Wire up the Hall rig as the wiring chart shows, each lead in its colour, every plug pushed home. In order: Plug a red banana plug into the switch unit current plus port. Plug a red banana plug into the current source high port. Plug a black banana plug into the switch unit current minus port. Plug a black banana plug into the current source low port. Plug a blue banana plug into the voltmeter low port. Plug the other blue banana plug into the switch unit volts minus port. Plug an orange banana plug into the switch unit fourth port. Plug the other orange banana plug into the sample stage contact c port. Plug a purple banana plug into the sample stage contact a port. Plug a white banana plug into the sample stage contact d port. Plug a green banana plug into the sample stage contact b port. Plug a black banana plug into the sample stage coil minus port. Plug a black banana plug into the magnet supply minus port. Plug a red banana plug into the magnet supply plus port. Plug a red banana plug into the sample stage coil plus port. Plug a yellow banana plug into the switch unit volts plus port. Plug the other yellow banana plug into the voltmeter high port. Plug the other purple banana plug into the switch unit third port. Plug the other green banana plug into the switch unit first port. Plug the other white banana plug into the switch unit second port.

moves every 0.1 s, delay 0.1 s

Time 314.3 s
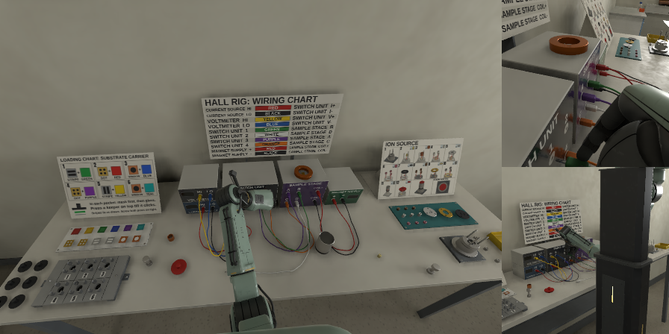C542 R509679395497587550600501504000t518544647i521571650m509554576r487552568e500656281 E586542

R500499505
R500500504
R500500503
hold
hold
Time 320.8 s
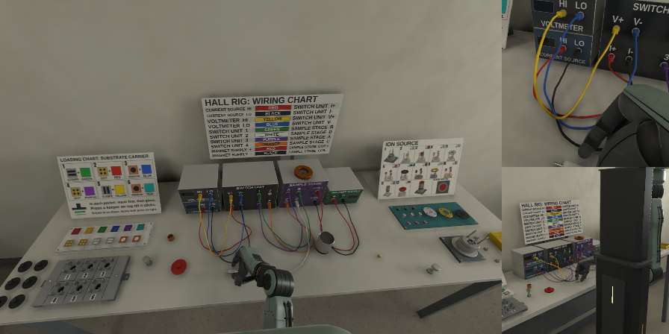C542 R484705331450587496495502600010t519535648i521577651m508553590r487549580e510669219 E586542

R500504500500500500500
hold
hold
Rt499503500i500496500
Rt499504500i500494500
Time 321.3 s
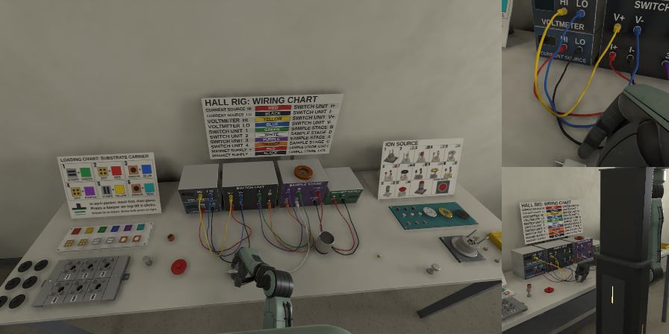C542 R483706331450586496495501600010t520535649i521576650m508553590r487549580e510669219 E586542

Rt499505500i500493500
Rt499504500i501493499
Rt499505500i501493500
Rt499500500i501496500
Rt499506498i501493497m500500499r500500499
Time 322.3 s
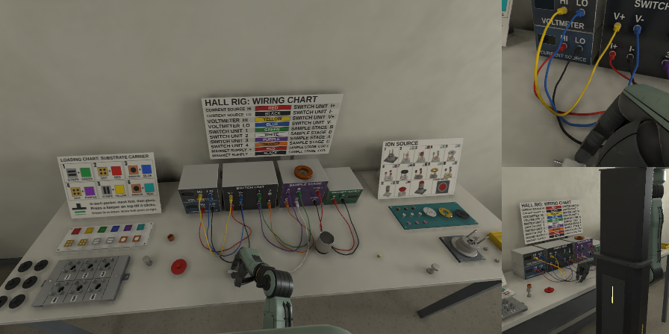C542 R483706331450587496495502600000t521540648i522567650m508552585r487549575e510669219 E586542

R503483499500503500500t501514496i502486495m500500496r500501497
R504473497500507500500t501509498i501491497m500500496r500501497
R503470495500510500500t501508498i501492497m500500496r500501497
R502471497500514500500t501510497i501490496r500501497
R503475501500517500500t502512497i502488496m500501498
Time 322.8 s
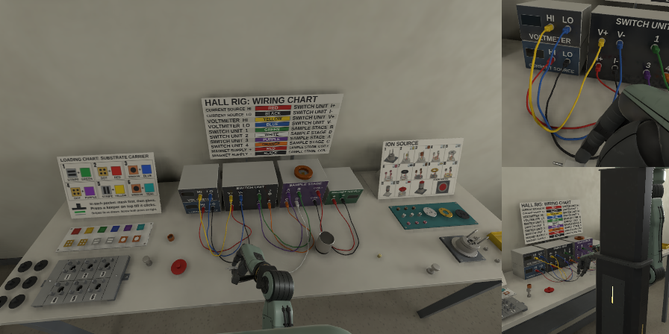C542 R485694330450587502507501600000t520540648i522567650m508552578r487550570e510669216 E586542

R504479505500518500500t502514496i502486495r500501498
R506481511500518500500t503515495i503484494m500502498
R510483516500518500500t503516494i503482493
R513485522500518500500t503516495
R516486527500518499500
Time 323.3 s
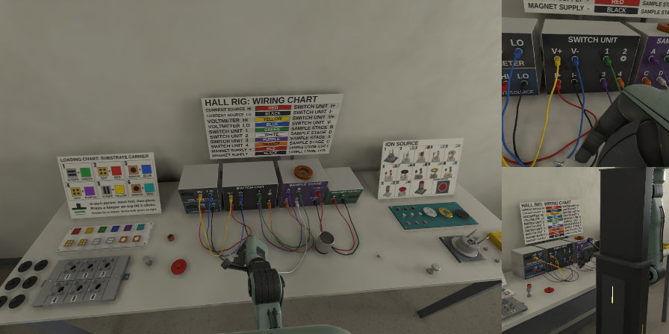C542 R489683336454586519541502591001t520541648i522567650m508554576r487551567e512669216 E586542

R518487530500518499500r500501500
R521487533500518500500
R522488536500518500500
R524488538500519499500
R524489539500519499500
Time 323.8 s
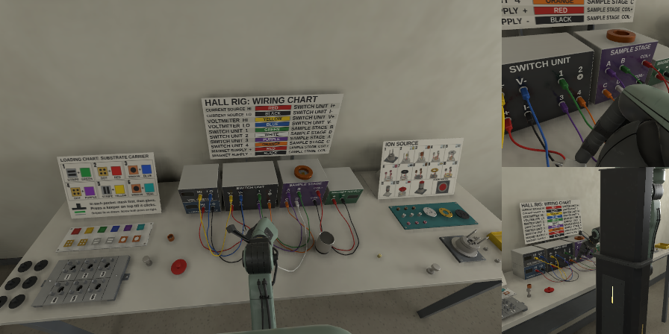C542 R501676355463586534569502572001t520541648i522567650m508554575r487552567e511670234 E586542

R524490539500518499500
R524490538500518499500
R524491536500519499500
R522493532500519499500
R520494528500518499500
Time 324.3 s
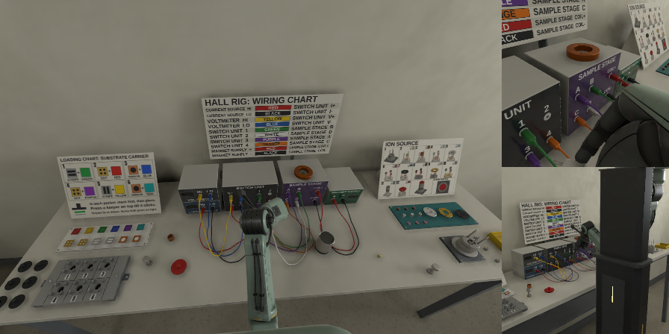C542 R515670376477587544590502543001t520541648i522567650m508554575r487552567e509667258 E586542

R516497521500518499500
R513501514500518499500
R508506508500517499500
R504511505500514500500
R501516509500510500500t502511497i502488496
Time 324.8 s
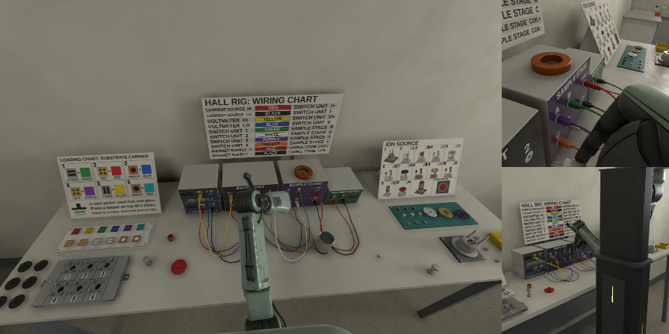C542 R523671385493587549599501512001t520541648i522567650m508554575r487552567e506661272 E586542

R499519518500506499500t502509498i501490497
R498516521t502507499i501493498
R498509518t502508498i501492497
R499504512t502510497i502490496
Rt502512496i502488496
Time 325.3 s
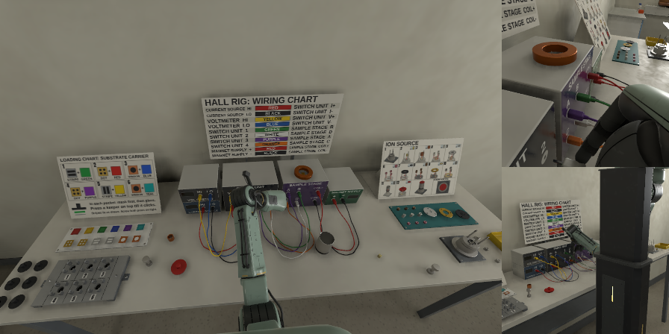C542 R522679394497587550600501504002t521540649i522567650m508554575r487552567e505658279 E586542

Rt501510497i501490497
Rt501507498i501492498
hold
R500500501t501506498
R501500502
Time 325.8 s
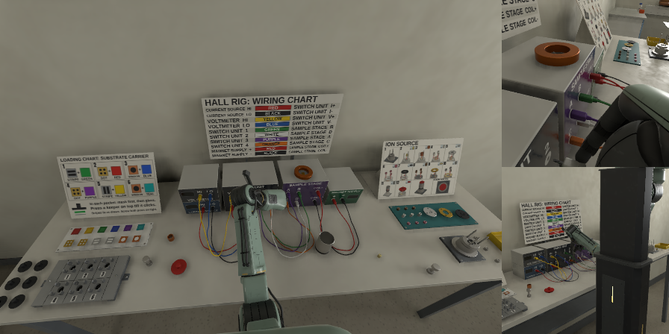C542 R522679394497587550600501504002t521540648i522568651m508554575r487552567e505657280 E586542

R501500503
R500500504
R499500505
R499500505
R499500504
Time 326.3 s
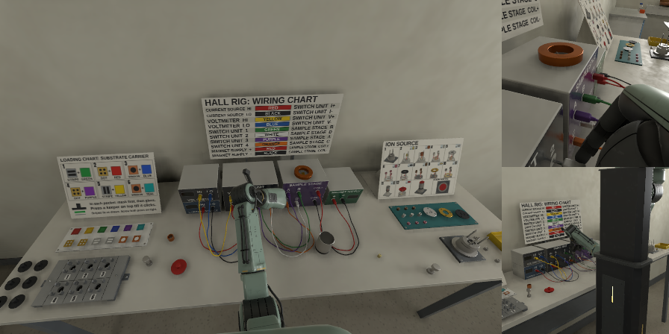C542 R522679397497587550600501504002t521540648i522567651m508554575r487552567e505657281 E586542

hold
Rt501508498i501492497
Rt501510497i502490496
Rt501508498i501492497
R501499502499499500500t502515496i503485495m500499502r500499501
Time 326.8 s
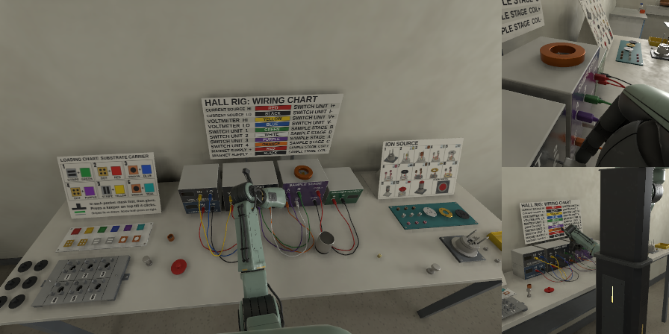C542 R522679397497587550600501504002t521540648i522567650m508554575r487552567e504656282 E586542

R501499504497497500500t503524492i505476490
R500499506497497500500t504531487i506469484m500500501
R499500507t505534485i507465482
R498500507t505535484i508464481m500500499r500501499
R498500507m500500499
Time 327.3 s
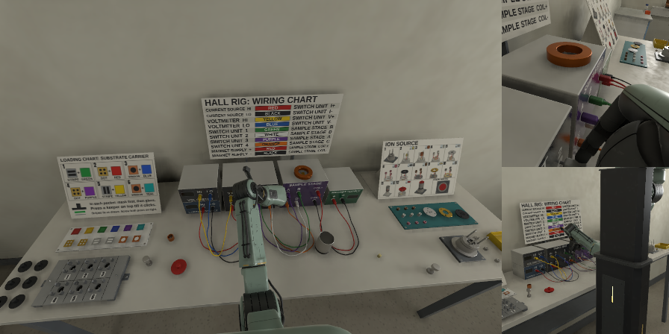C542 R522679399496588547600501507000t520542648i522567650m508554577r487551568e505655284 E586542

R497501507
R497501508
R497501508
R498501507
R498501507
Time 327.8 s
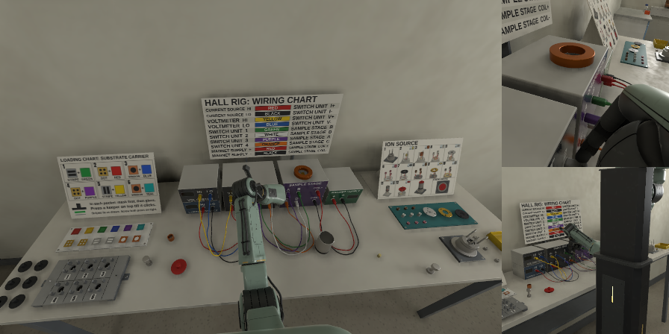C542 R522679401496588546600501507000t520543648i522567650m508554576r487552567e504654286 E586542

hold
hold
R499500504t503518494i503480492
R500500500500500500500t501500500i500499500
Rt500499500i500501500
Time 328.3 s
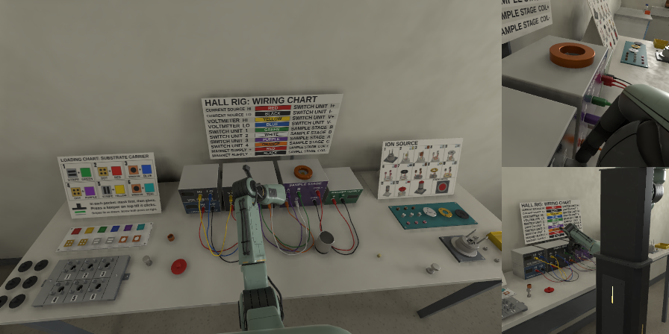C542 R522678401496588547600501507000t520542648i522568650m508554576r487552567e504654286 E586542

R500499500
R500491495t500500499i500500499
R501481487i500500499
R502475476t500496500i499505500m500500501r500500501
R502475466t500492501i499510500m500501504r500498505
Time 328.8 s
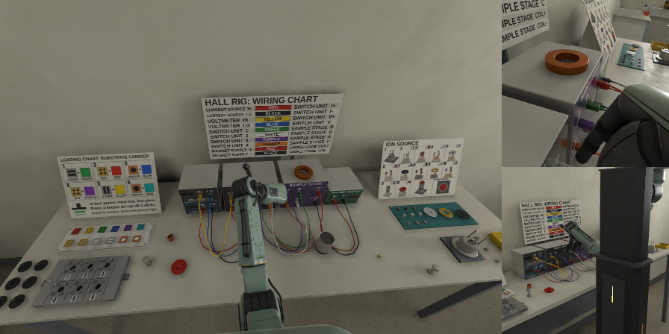C542 R523671394496588547600501507004t519539647i521570650m508554576r487552567e505656283 E586542

R502478458t500489501i499512500m500500506r500499506
R503483454t500489501i499511500m500499509r500499506
R503488454m500499505r500499506
R503492456500499499500t500497500i499504500r500498505
R503495463m499500503r500498504
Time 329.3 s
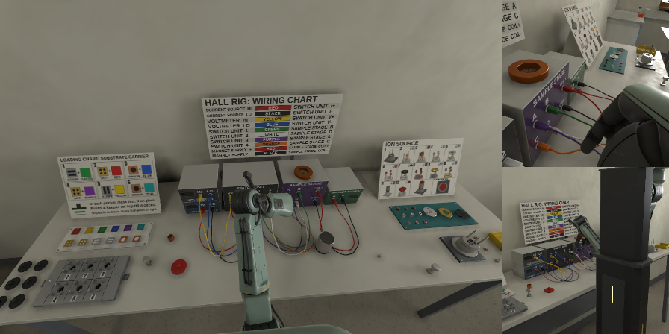C542 R524662371496588548600500508024t519526649i520585650m508553585r487549577e506663267 E586542

R502498473
R501499486r500500501
Rm500500502
hold
hold
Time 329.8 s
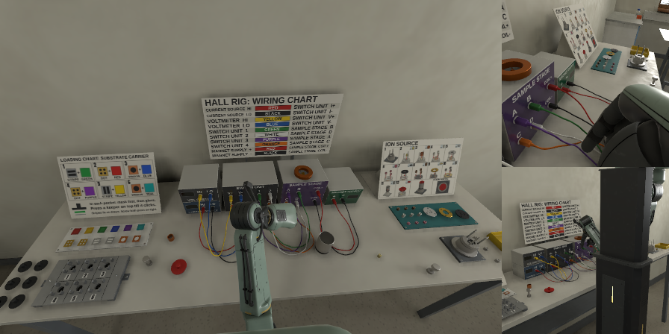C542 R524662363496588547600500508024t519527648i520586650m508553589r487548579e507665262 E586542

Rm500500501
R500500499
hold
hold
hold
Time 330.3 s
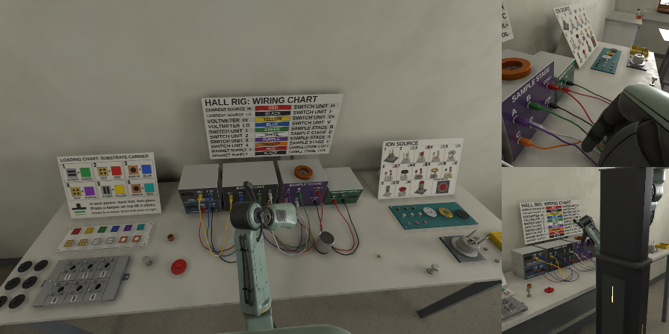C542 R524662363496588547600500508024t519527648i520586650m508553589r487548579e507665262 E586542

hold
hold
hold
hold
hold
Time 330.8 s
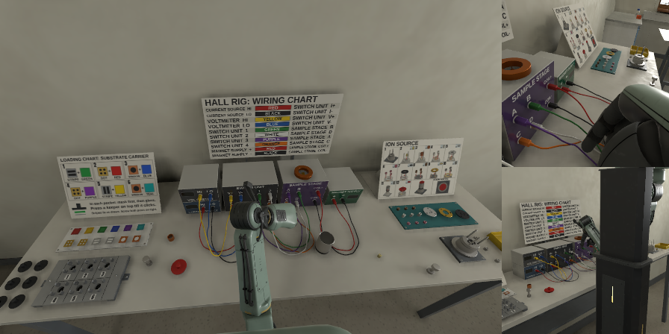C542 R524662363496588547600500508024t519527648i520586650m508553589r487548579e507665262 E586542

done
